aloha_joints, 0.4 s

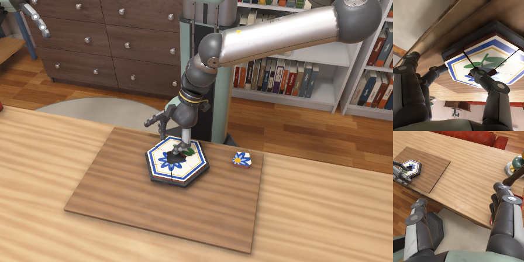R joints -24 60 47 131 -73 4 166, 460 -330 270, 61 46 -64, 60 -80 0, 126, tips 0 -75 145, 23 74 147, 0 74 147, -23 74 147. L joints 81 44 -106 119 -50 -26 32, 478 119 46, 28 -30 -91, 55 83 -10, 43, tips 0 32 145, 23 -79 144, 0 -28 146, -23 -87 142. Torso joints 752. Base. Camera 1019 418 693, -66 -27 -70, -37 93 0
[1.413, 0.771, -1.853, 2.071, -0.878, -0.455, 0.565, 0.34, 0.000, 0.032, 0.145, 0.023, -0.079, 0.144, 0.000, -0.028, 0.146, -0.023, -0.087, 0.142, -0.420, 1.042, 0.816, 2.288, -1.267, 0.064, 2.905, 1.00, 0.000, -0.075, 0.145, 0.023, 0.074, 0.147, 0.000, 0.074, 0.147, -0.023, 0.074, 0.147, 0.752, 0.000, 0.000, 0.000]

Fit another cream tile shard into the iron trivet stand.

[1.405, 0.780, -1.855, 2.083, -0.860, -0.475, 0.553, 0.35, 0.000, 0.034, 0.145, 0.023, -0.079, 0.144, 0.000, -0.029, 0.146, -0.023, -0.086, 0.142, -0.420, 1.042, 0.816, 2.288, -1.268, 0.065, 2.905, 1.00, 0.000, -0.075, 0.145, 0.023, 0.074, 0.147, 0.000, 0.074, 0.147, -0.023, 0.074, 0.147, 0.752, 0.000, 0.000, 0.000]
